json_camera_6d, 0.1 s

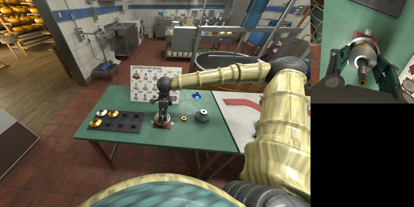R 51 71 744, 0 74 67, 9 -67 74, 73. Head -16 42. Camera 653, 0 -74 -68
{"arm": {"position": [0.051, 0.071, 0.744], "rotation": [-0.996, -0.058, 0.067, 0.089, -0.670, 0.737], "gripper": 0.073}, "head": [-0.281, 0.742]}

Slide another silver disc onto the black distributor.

{"arm": {"position": [0.050, 0.081, 0.754], "rotation": [-0.996, -0.059, 0.067, 0.089, -0.670, 0.737], "gripper": 0.084}, "head": [-0.280, 0.742]}
